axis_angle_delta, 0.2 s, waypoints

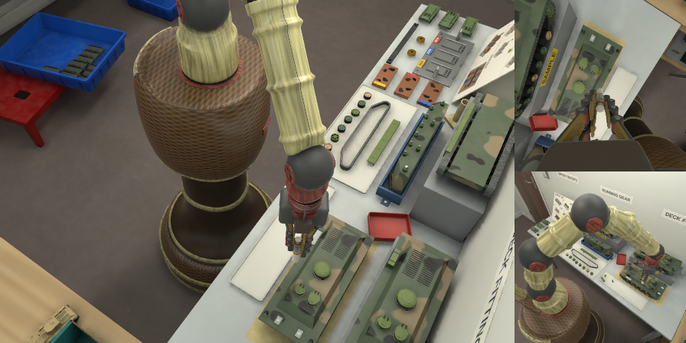R 413 -421 194, 0 -1 -100, -96 -27 1, 14. Base. Camera 485 -887 1089, -20 56 -80, 94 33 0

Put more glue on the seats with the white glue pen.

position: 0.9 4.9 -0.4; rotation: 1.00 -0.03 0.04 0.5; gripper: 1.2
base: 0.0 0.0 0.0
